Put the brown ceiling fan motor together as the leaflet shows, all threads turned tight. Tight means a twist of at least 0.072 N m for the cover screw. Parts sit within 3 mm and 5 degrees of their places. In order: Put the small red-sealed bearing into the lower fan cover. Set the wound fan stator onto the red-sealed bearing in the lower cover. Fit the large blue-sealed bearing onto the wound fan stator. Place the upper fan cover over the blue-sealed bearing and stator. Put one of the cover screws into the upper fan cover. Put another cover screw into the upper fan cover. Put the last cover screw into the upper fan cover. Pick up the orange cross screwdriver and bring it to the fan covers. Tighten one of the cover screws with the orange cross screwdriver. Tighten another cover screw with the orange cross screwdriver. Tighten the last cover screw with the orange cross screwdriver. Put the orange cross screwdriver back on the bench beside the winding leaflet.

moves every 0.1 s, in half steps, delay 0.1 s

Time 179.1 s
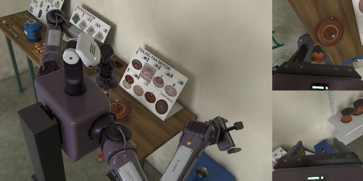C542 R613711424568557545531533411110e525694335 L481768527500600495600500502032e417676560

L496510501503606499500e518490498
L495510502501606498500e514488496
L497510503501606498500e514488496
L497510503501606498500e514490496
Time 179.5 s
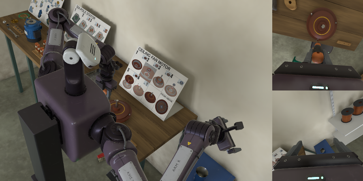C542 R613711424568557545531533411110e525694335 L481768527497600497571500429032e420673560

L497510503501604498500e512492496
L497510503501606498500e512492496
L497510503501606498500e510490497
L497510503499606497500e508492494
